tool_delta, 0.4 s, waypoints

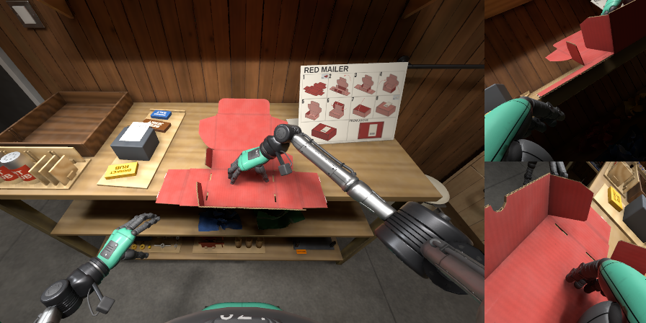R 25 524 402, 3 100 6, -100 3 -1, 96, tips 15 -12 123, 21 105 124, 4 106 125, -12 107 122, -28 104 102. L -292 609 240, 36 78 51, -24 60 -76, 96, tips 15 12 123, 21 -106 124, 4 -107 125, -13 -107 122, -27 -101 104. Base. Head 0 45. Camera 1403, 0 73 68, 100 0 0

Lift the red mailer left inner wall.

R502498507503501499499t500500500i500500500m502497502r500500500l500500500 L497471535502496501500t501500500m500500500r499499500l499497498 B500500500 E499500
